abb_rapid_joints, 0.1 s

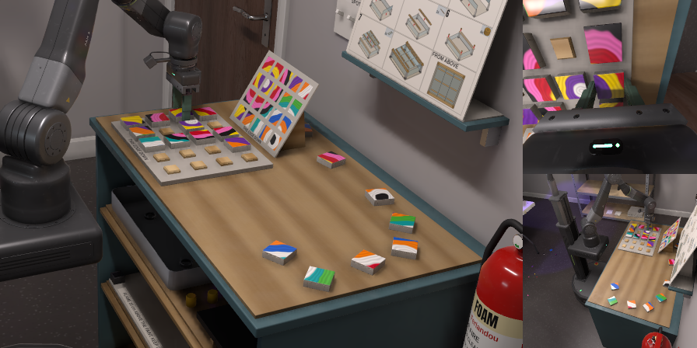R joints -38 40 85 0 54 -142, 500 258 43, 1 0 -100, 0 100 0, 49. Torso joints 405. Base. Camera -300 -1622 905, 44 78 -45, 89 -45 7
MoveAbsJ [-37.7,40.1,85.3,-0.2,54.3,-142.2], vmax, fine, tool0;
g_MoveTo 49.1;
Set_torso [404.9];
Set_base [0.0,0.0,0.0];

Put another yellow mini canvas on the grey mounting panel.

MoveAbsJ [-37.7,40.6,85.4,0.0,53.7,-141.9], vmax, fine, tool0;
g_MoveTo 59.1;
